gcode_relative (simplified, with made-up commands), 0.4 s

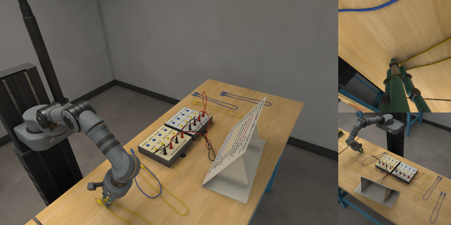R 553 -45 20, -47 -7 -88, 87 14 -47, 24. Base. Camera 1137 -337 832, -52 64 -56, 80 60 -5

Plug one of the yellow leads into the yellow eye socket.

G91 G1 X-1.4 Y-0.7 Z-2.0 A0.2 B0.0 C0.9 S24.0
